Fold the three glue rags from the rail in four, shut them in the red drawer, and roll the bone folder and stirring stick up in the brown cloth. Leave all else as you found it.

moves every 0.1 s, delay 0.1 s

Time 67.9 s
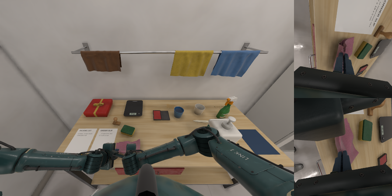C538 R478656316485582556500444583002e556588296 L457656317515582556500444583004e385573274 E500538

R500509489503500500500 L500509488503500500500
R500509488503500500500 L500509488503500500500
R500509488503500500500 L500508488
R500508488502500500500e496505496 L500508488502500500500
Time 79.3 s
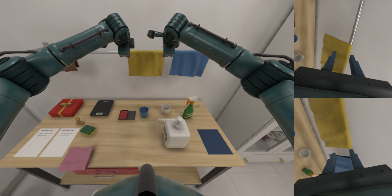C538 R528534402500554584501416554039e578531308 L476534402500554584500416554039e424529308 E500538

R500502527 L501502528
R500502522 L501502522
R499502516 L501501516
L500501508
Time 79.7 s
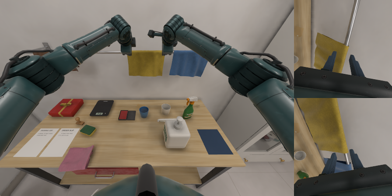C538 R528534412500553585500415553039e571530309 L477534412500553585500415553039e432529310 E500538

R499501502
R499500500
hold
L500500500
hold
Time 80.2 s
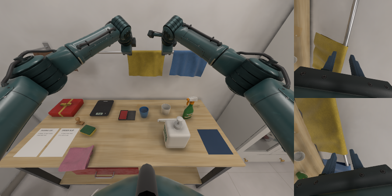C538 R528534412500553585501415553039e570530310 L476534412500553585500415553039e432529310 E500538

hold
R500501502 L500501502
R500502504 L500502504
R500503505 L500503505
R500504505 L500503505
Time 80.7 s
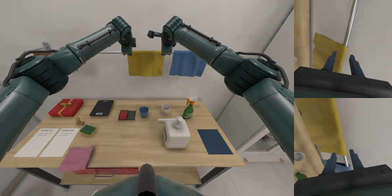C538 R528535414500553585501415553039e569531310 L476535414500553585500415553039e434529310 E500538

R500503504 L501503504
R500503505 L501502504
R500503505 L500502505
R500503505 L500503505
